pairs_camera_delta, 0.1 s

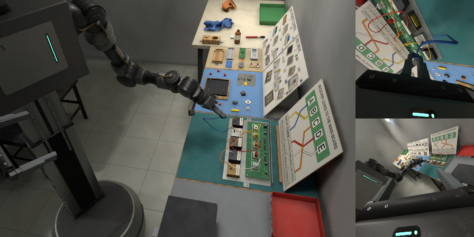R -311 39 598, 64 -32 69, 64 73 -25, 110. L 204 -18 1256, 76 57 30, -27 -15 95, 14. Base. Camera 1779, -5 -73 -68

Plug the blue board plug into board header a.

R: position x=+0 y=+0 z=+0 | L: position x=+27 y=-6 z=+0 rotation rx=-20.0 ry=-17.1 rz=-7.1 grip=-14 | base forward=+0 left=+0 turn_left=+0.0
